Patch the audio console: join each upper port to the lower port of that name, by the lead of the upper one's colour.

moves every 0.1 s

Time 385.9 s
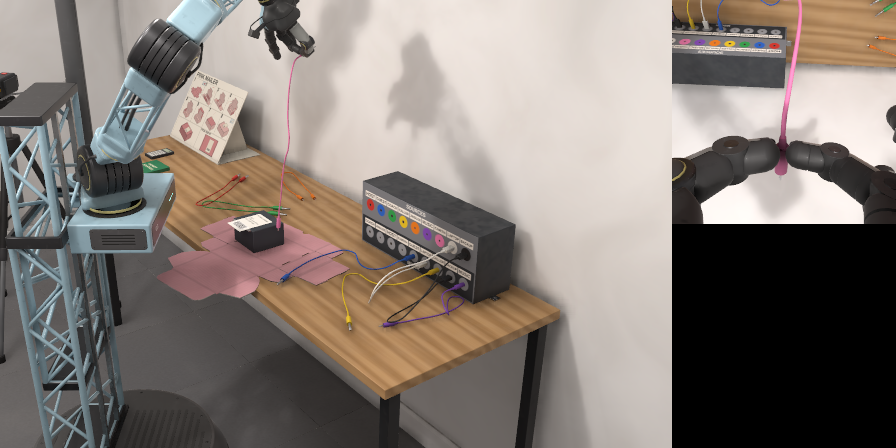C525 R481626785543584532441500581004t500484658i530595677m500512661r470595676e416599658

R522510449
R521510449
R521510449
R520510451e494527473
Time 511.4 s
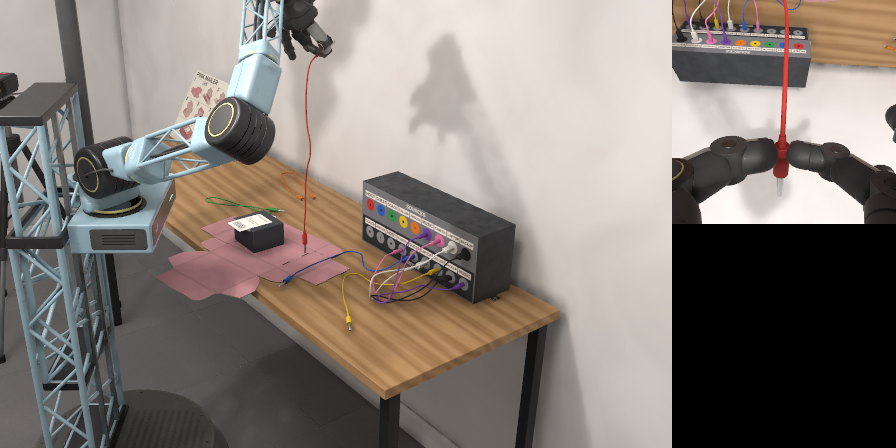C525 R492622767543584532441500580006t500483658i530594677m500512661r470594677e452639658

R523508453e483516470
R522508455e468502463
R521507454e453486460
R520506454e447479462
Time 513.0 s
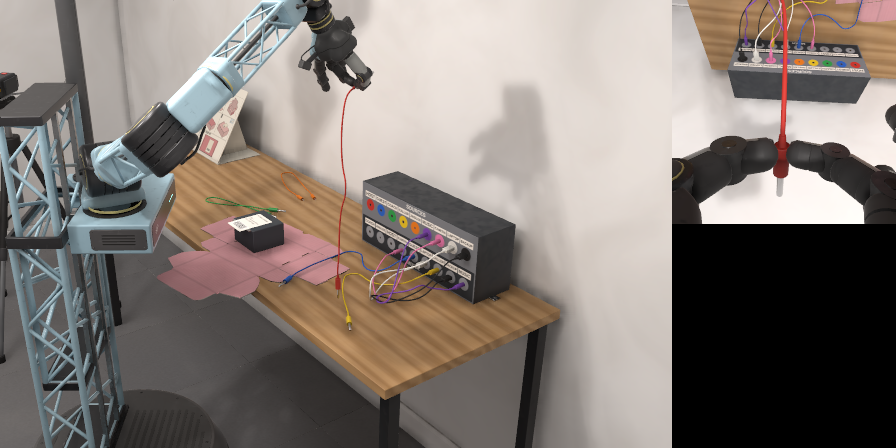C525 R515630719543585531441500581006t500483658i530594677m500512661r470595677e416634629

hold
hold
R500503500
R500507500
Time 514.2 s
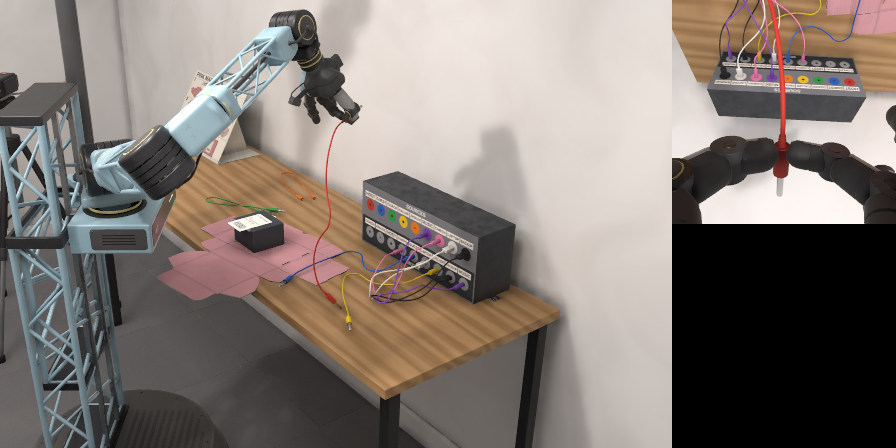C525 R508654728543585531441501581006t500483658i530594676m500512661r470595677e415644624

R479540532t500510494m500485491e504508499
R482540533500500501500t500511493m500483489e508506502
R485541534500500502500m500482489e513504506
R488541534499499503500e518502509
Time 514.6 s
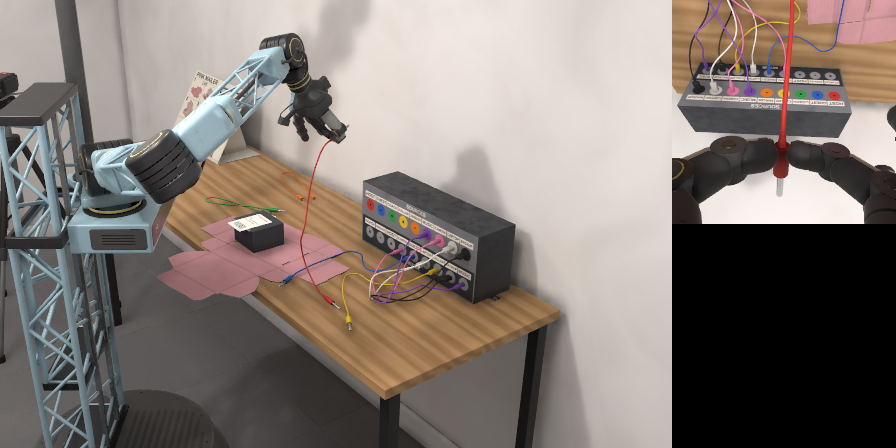C525 R501670742543585530442500581006t500483658i530595676m500512661r470595677e418646624

R492542535499499503500e522500513
R495542535498500503500e526500516
R498542535498500503500e530501520
R499543535498500503500e532502522
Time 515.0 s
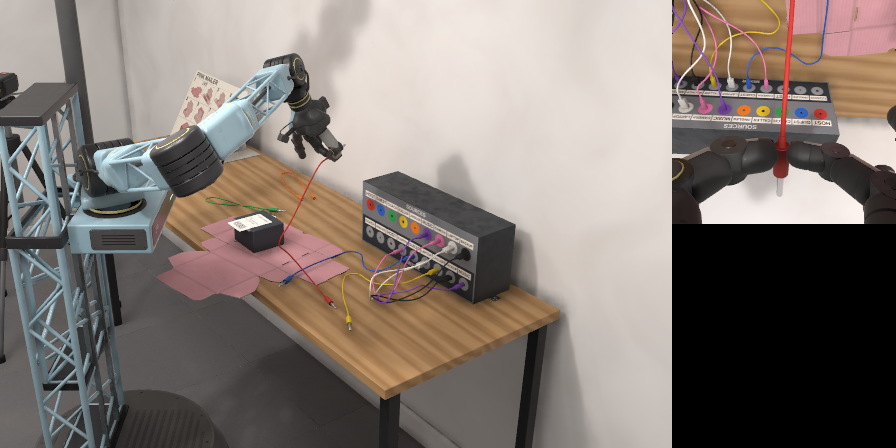C525 R498690758538588528441500581006t500483658i530595676m500512661r470595677e428646631

R502544533498500503500e532505521
R504545529e531509522
R508546526499499501500e529514519
R510548523500499501500e527518518
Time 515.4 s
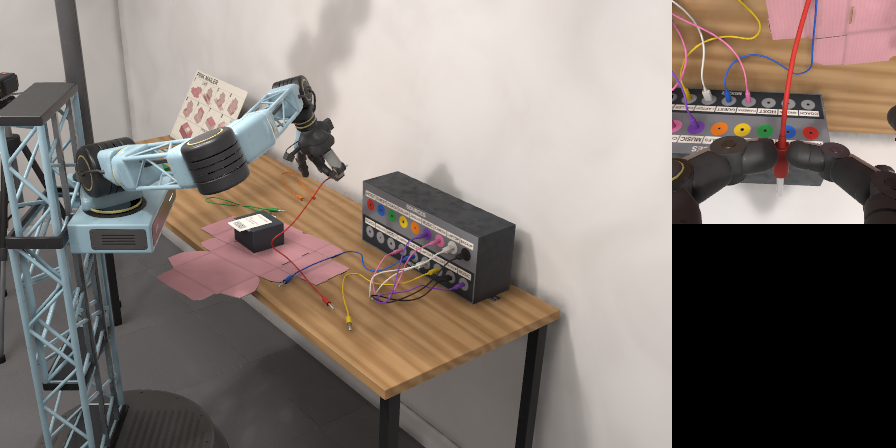C525 R500709770536590526441500581006t500483658i530595676m500512661r470595677e441649640

R513549520500500501500e526522517
R516550517e524525515
R518550512499499501500e522526514
R520550508498499502500e520527513
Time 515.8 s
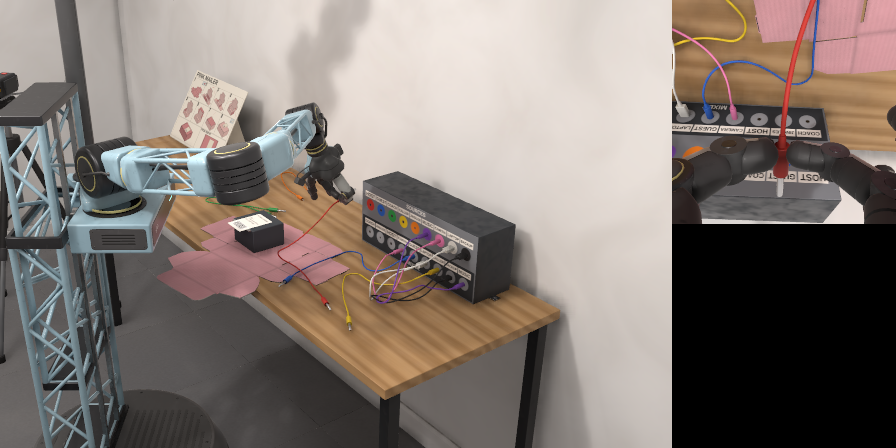C525 R507730776534591525440500580006t500483658i530595676m500512661r470595677e452658647

R522549502497499504500e518527513
R524548499497499506500e516526512
R525546495496498506500e515524513
R524545494496498506500e514524513
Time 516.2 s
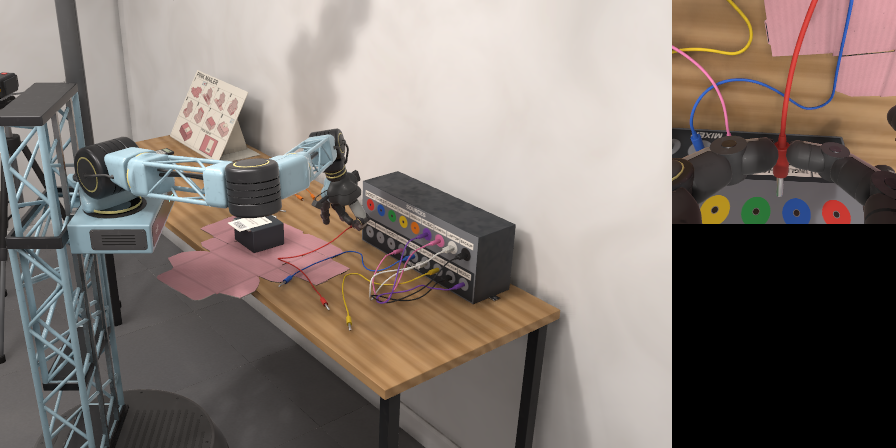C525 R516750776526594521439499579006t500483658i530595676m500512661r470595677e459669653

R521541495496498506500e513521513
R519536496497498505500e511519512
R515528499498499503500e509513511
R511522500e507512509
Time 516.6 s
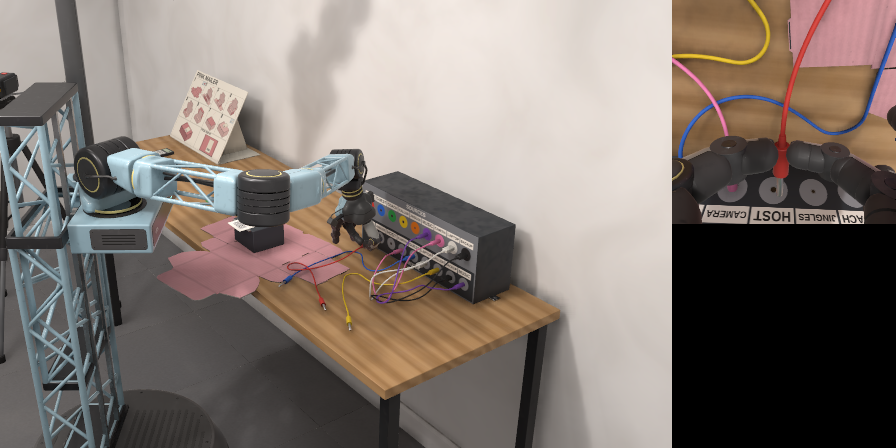C525 R523764775519597518437498578006t500483658i530595676m500512661r470595677e463677658

R506513502499500500500i500499501m500484490
R503509502t500507495m500489493r500499500
Rt500506496m500491495
hold
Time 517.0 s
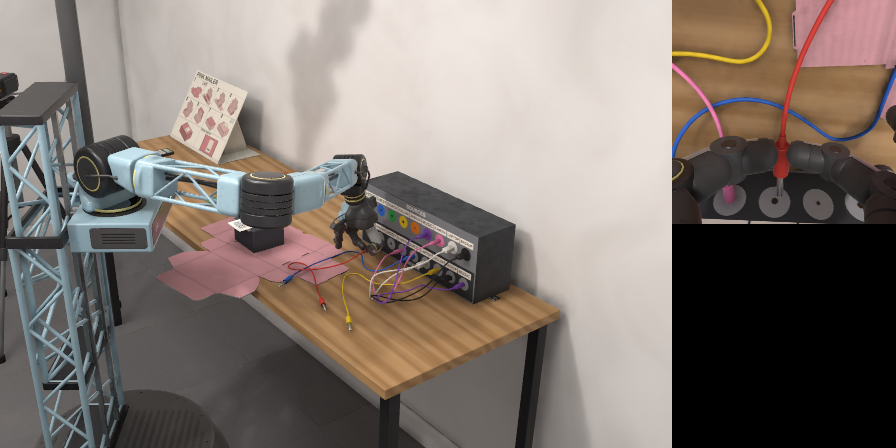C525 R524768775519597517437498578006t500483658i530594677m500512661r470594677e465679660

R500499500
hold
R501500500t500507496i500502499m500490494r500502499
R504499502498500503500t500509494m500485491
R508499505495501505500t500510494
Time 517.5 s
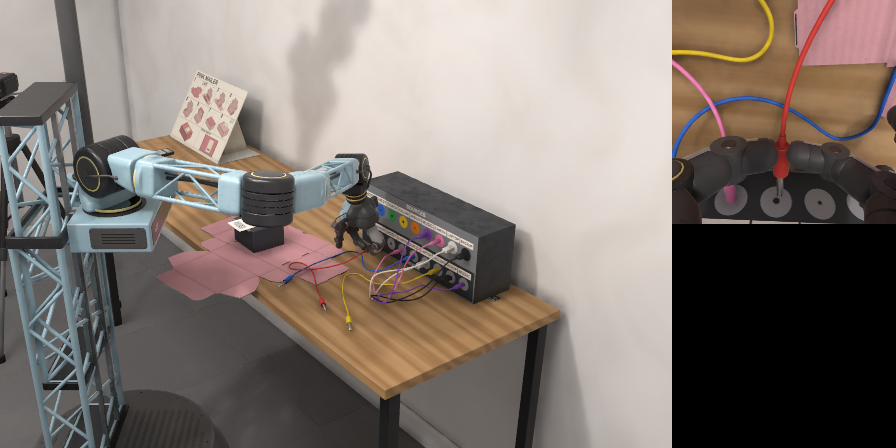C525 R526767775516597515437498578006t500483658i530595676m500512661r470595676e466679661

R512499509492501508500t500511493m500483489
R513499509491501509500t500510494i500499500m500484491e520496537
R512500508493501508500t500511493m500483489
R510502507495501505500m500483490r500499501
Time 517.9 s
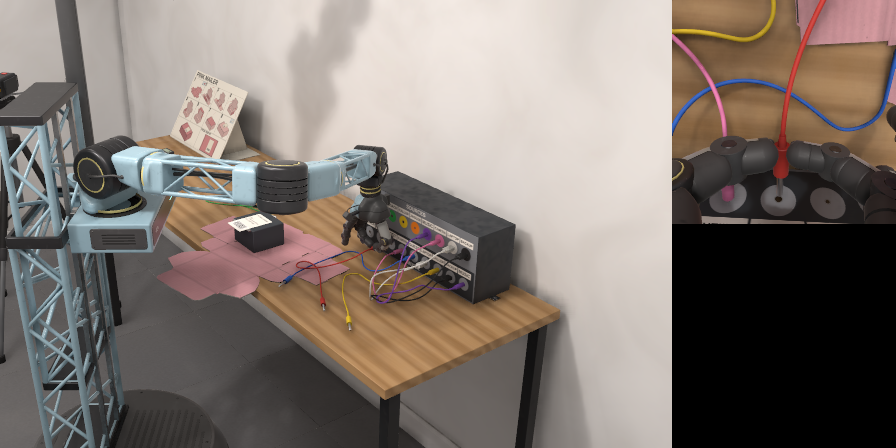C525 R530768778506600506438499579006t500483658i530594676m500512661r470595676e473677674

R507502505t500510494m500484491
R505503504
R504503502
R503502503500500500500
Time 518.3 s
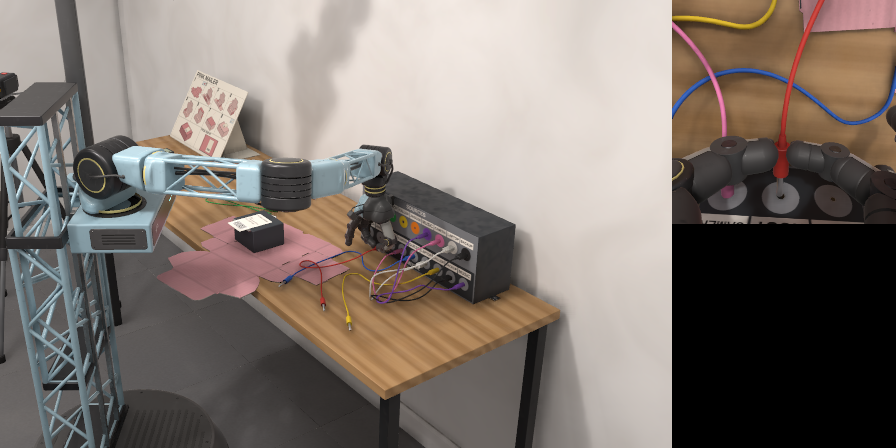C525 R532769780505600503439500579006t500483658i530594676m500512661r470594677e475677678

R503501503
R504500503
R505499503
R506499504
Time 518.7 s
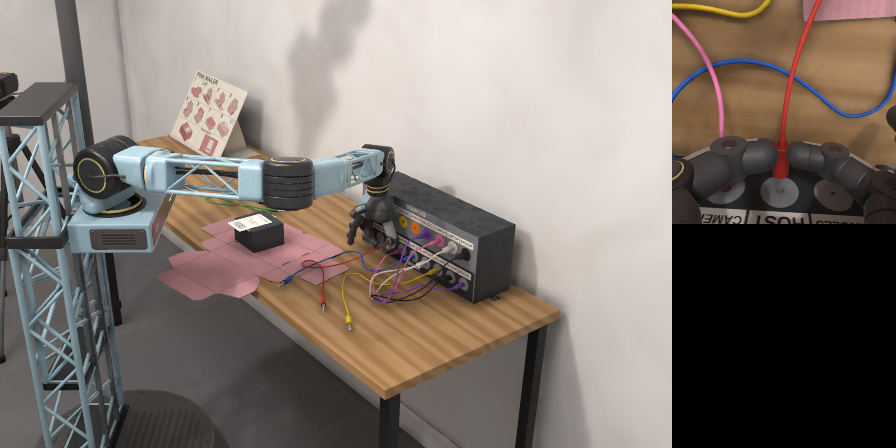C525 R534769782504600503439500579006t500483658i530594676m500512661r470594677e475677680

R506499504
R506499504t500511493m500483489r500500499
R506499504t500513492m500480487
R506499504t500515491m500477485
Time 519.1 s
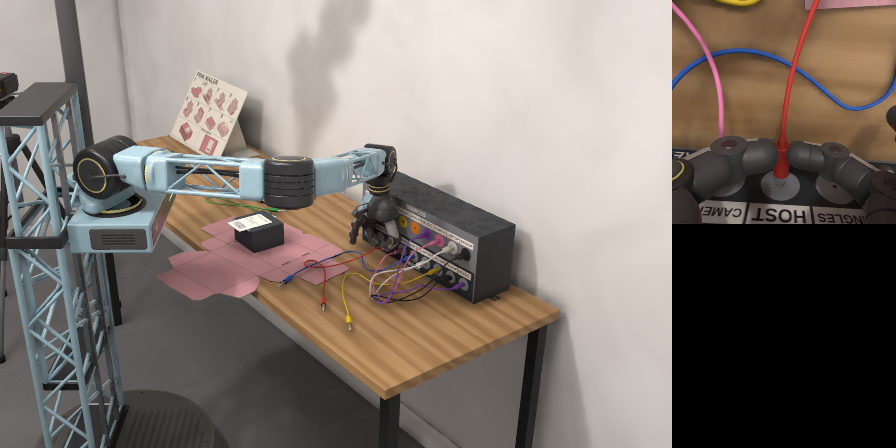C525 R535769783505600504439500579006t500483658i530594676m500512661r470594676e476677682

Rt500517489m500474482e502505504
Rt500518487m500471479
Rt500520486m500469476
hold
hold
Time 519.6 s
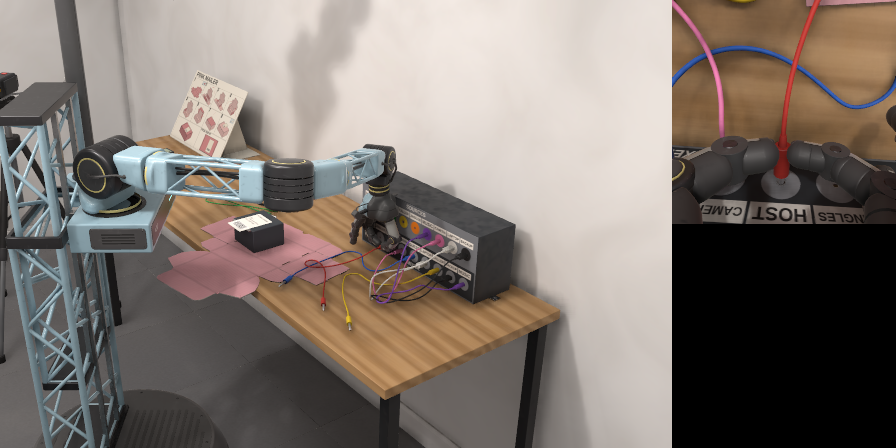C525 R536769783506600504438500579005t500484658i530594676m500512661r470594676e476679681

R502499502
R502499501t500515490m500475483
R501500501t500505497m500491495
R500500500t500499500m500500501
Rm500501500
Rt500499500
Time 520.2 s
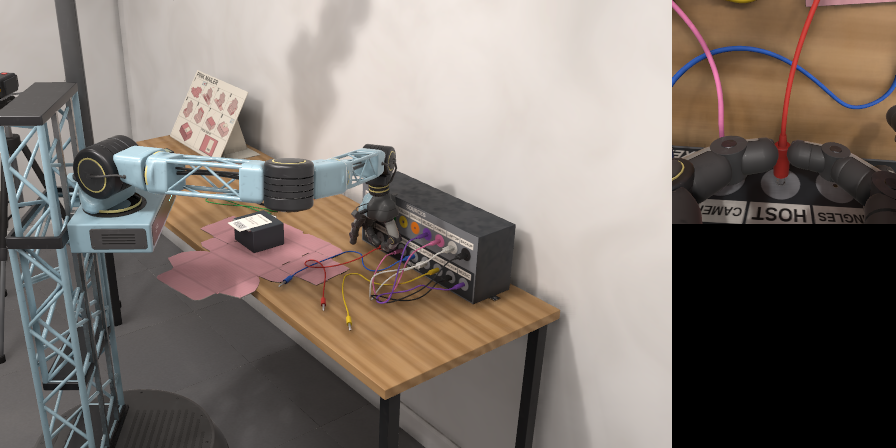C525 R536769783506600504438500579007t500483658i530594676m500513662r470594676e476678681

Rt500498500m500502500
Rt500496500i500502499m500504500r500502499
R499501500499499499500t500494500i500511494m500509499r500511495
R498502499499498495500i500517491r500520489
R496504498499497490500i500522487m500504499
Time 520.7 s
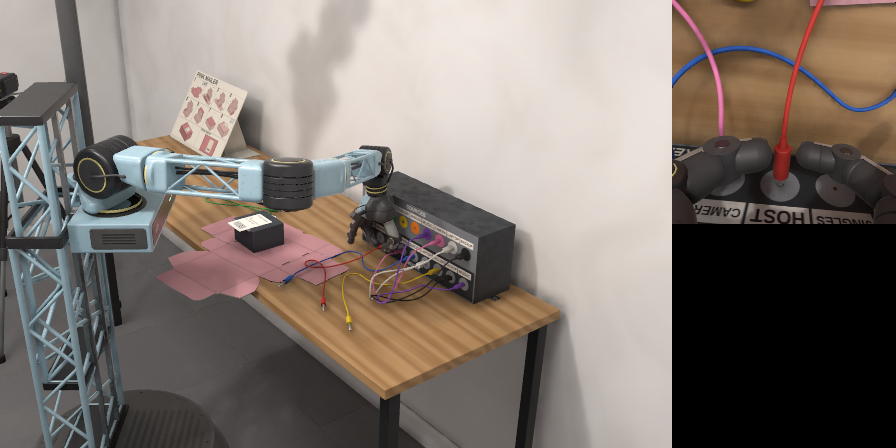C525 R535770783511599504437504578020t500478658i530606670m500521661r470608669e475678680

R494505497500495486500i500518489r500516490
R494504497501494485500i500513490r500512491e492494484
R495502497501495488500i500508494r500509493e493498486
R497502499501498493500r500505496e496501492
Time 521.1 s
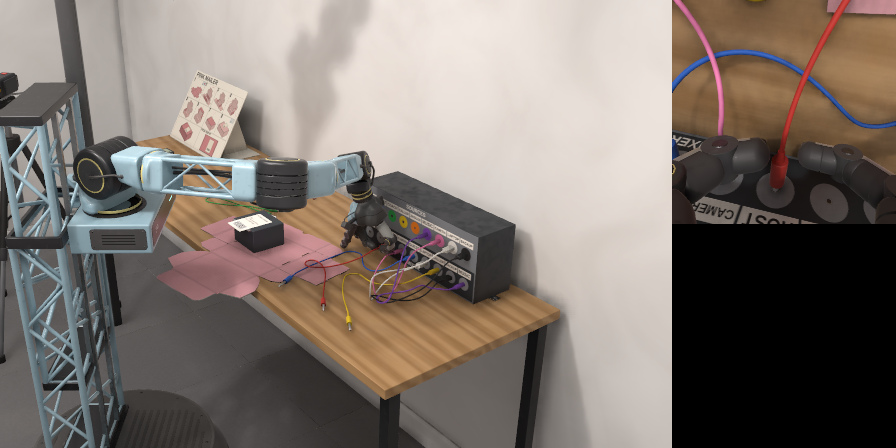C525 R534771782529596506434515573021t500477658i530621661m500521661r470620661e473675674

hold
R500500500500500500500t500501500i500504496r500504496
hold
Rt500502500m500498500
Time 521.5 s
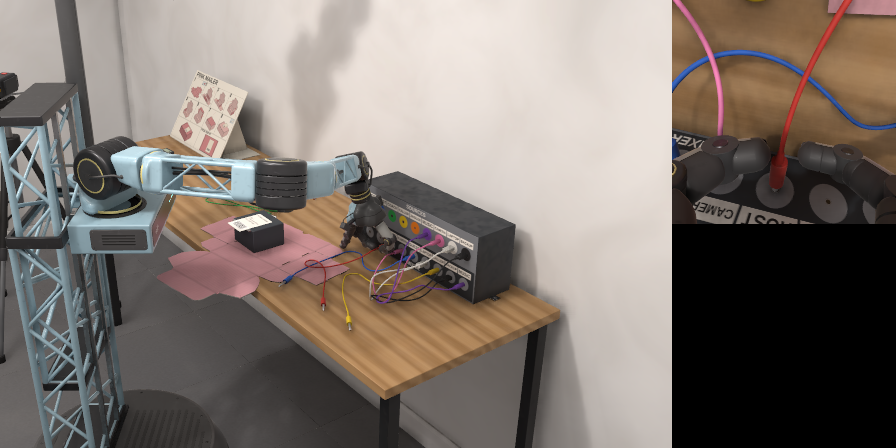C525 R534771782529595506434516573021t500477658i530621660m500521661r470624657e472675674

Rt500505500i500503497m500494500
R500500499
Rt500504500m500494500
Rt500504500m500494500
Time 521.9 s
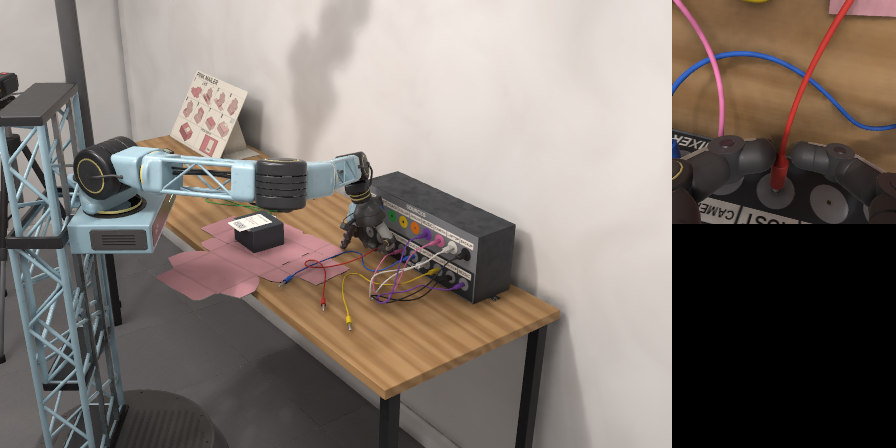C525 R534771781529595506434515573010t500482658i530621660m500515661r470624657e472675674

Rm500494500
Rt500504499m500494499
Rt500504499m500494499
Rt500503498i500503497m500494497r500499501
R500499502t500509494i500500499m500484490r500495505
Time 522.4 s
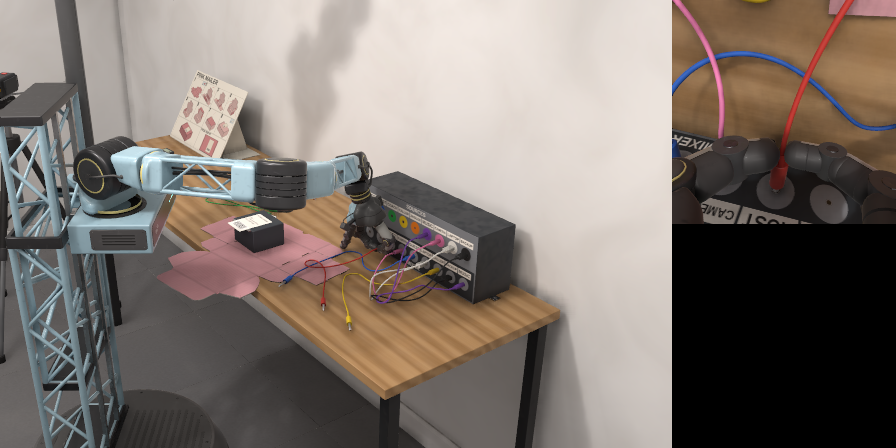C525 R534771781529595506434515573003t500484659i530621660m500510661r470624657e472675674

R501499503t500516490i500497503m500475483r500493506
R503500504t500518489i500494505m500473480r500493506
R505501505t500519488i500494505m500471478r500492506
R506501506i500493505r500492506
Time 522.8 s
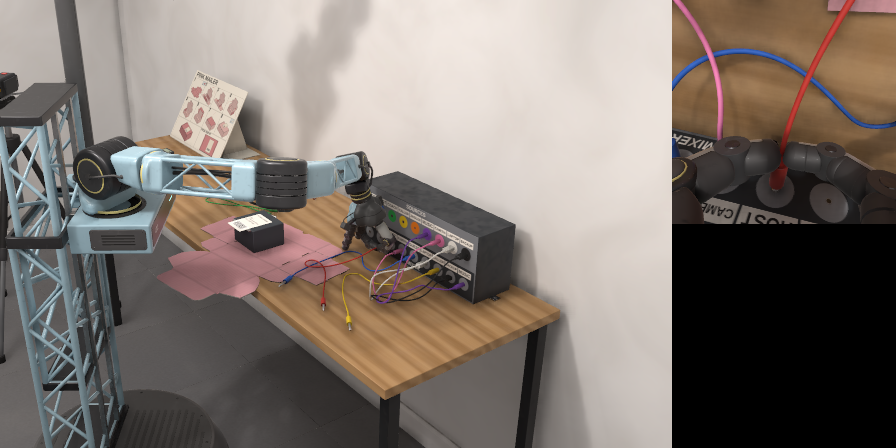C525 R534771782529595506434515574000t500486657i530615666m500509659r470617664e473675674

R507500507i500494504m500471479r500492506
R507499507i500496503r500492505
R507499507i500495503r500492505
R506500507
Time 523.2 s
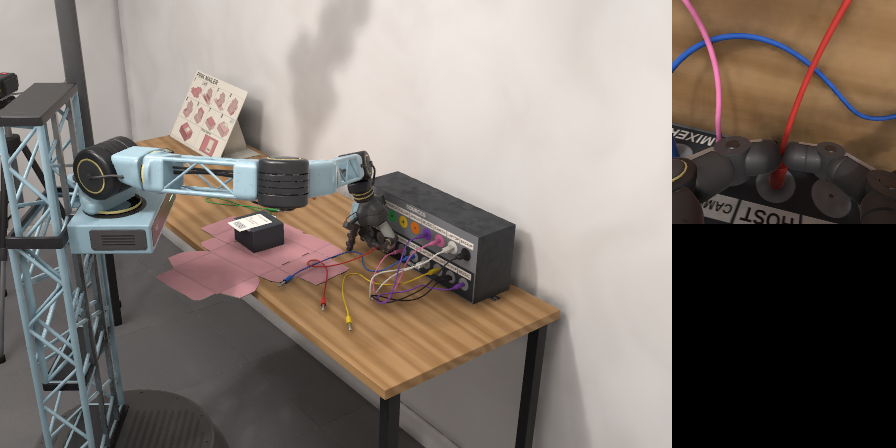C525 R536771783529595506434515574000t500486657i530609669m500508659r470608670e473675676

R506500507i500498501r500493504e503503506
Ri500497502e503503506
Ri500496502
Rr500497501
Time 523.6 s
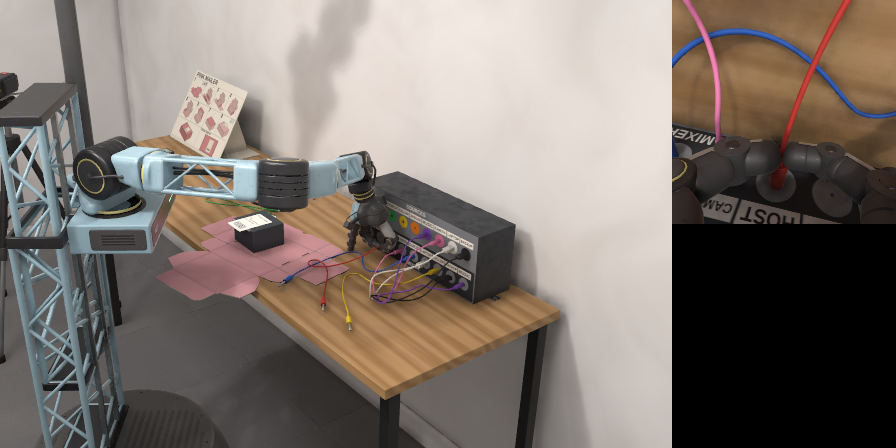C525 R536771784529595506434515574000t500486657i530606671m500508659r470600674e473676676

hold
Ri500495503r500497501
R504499505i500494503r500496502
R502499504i500495503
R501499503t500515491i500498501m500475483r500501499
R499499502t500505496i500506497m500490492r500515492
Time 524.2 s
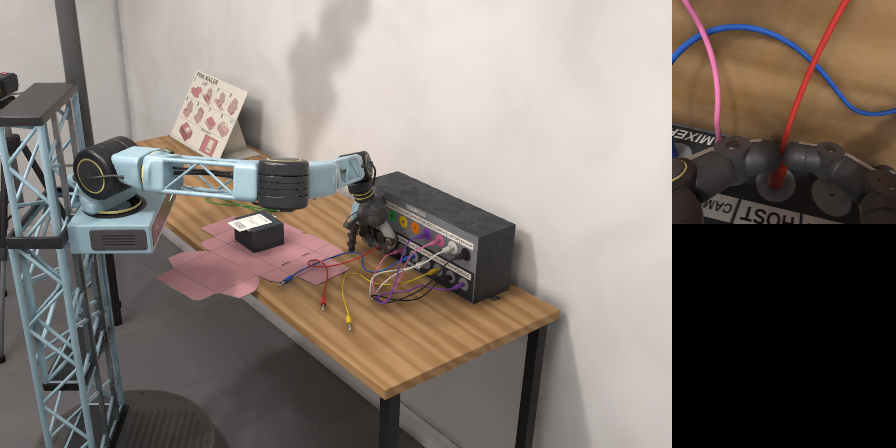C525 R536771784529595507434515574000t500486657i530603672m500508659r470595676e473676676

R499499502t500494500i500514490m500507499r500520488
R499499502t500492502i500514490m500512501r500521487
Rt500491502i500510492m500514501r500516489
Rt500493501m500509501r500511491
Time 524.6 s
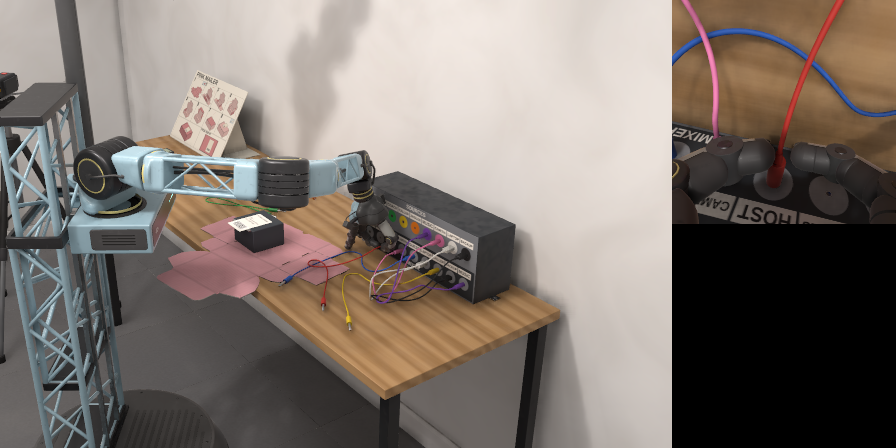C525 R536771784529595507434515574015t500479658i530613666m500518660r470619662e473675676

R500500499t500495500m500503500
R499499499t500499499i500506495r500503497
R498497498t500501500r500504496
R498496499i500505496
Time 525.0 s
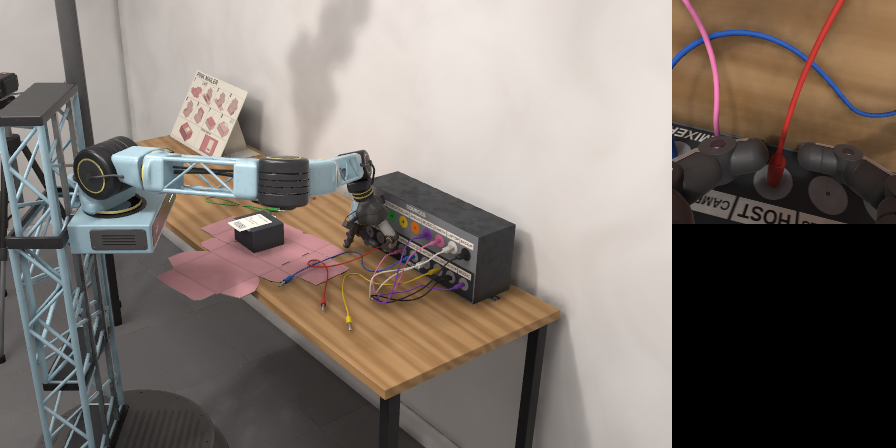C525 R535771784529595506434515573022t500476658i530618663m500521660r470621660e473674676

R498497499i500505496e499502497
Ri500505496r500505496
Ri500505496
R500500500r500503497
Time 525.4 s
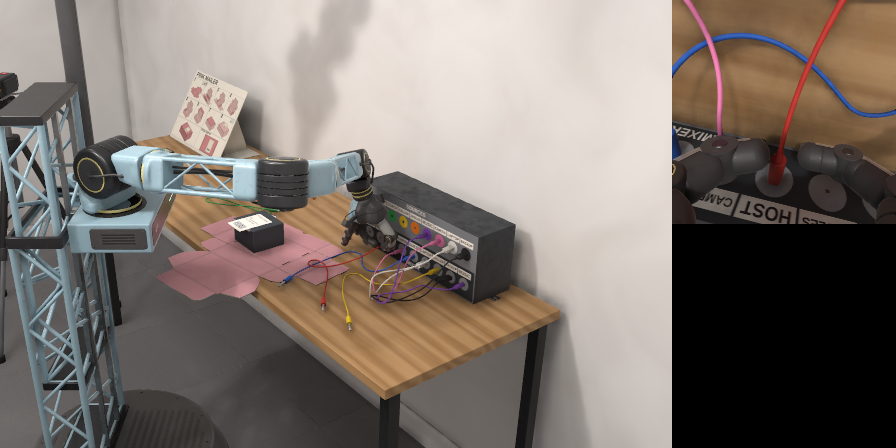C525 R535770783529595506434515573021t500477658i530622659m500521660r470623658e473675675

hold
R499498499i500502498
R498495499
R495490498
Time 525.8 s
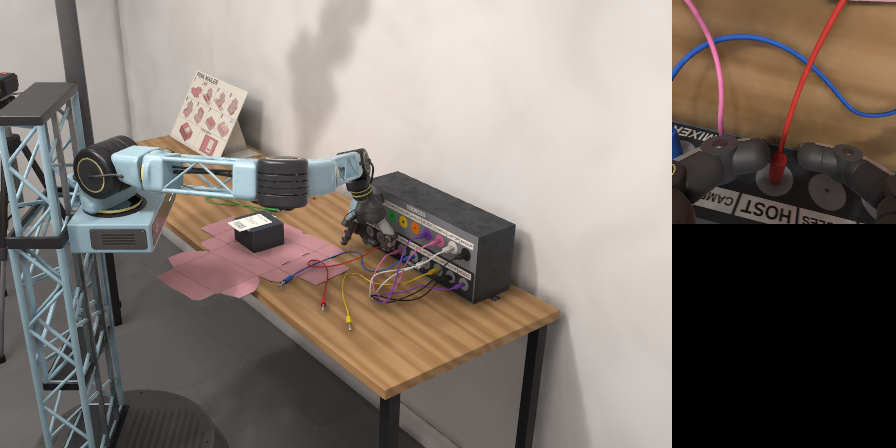C525 R535769783529595506434515573021t500477658i530623659m500521660r470625657e473674675

R491485498
R485480499e495488493
R479475501t500499500m500501501e494486492
R474474505500501500500e495483496
